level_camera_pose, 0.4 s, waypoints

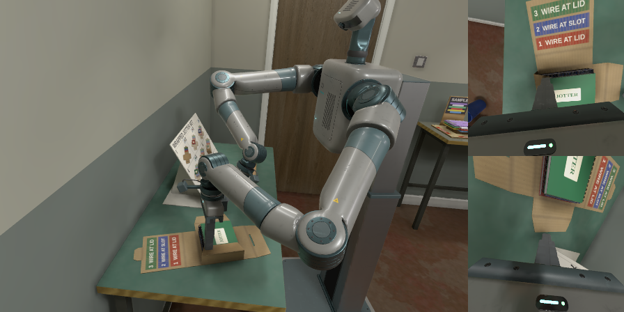R -28 646 923, -48 87 -12, -84 -50 -21, 0. L -47 618 687, -3 100 -9, -24 8 97, 0. Base. Camera 670, 2 42 91, 100 -5 0
R493661481452587488416450479000 L488655422497600491476508597000 B500500500

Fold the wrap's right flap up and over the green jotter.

R493663480453587484415450482000 L488656422496600491476508597000
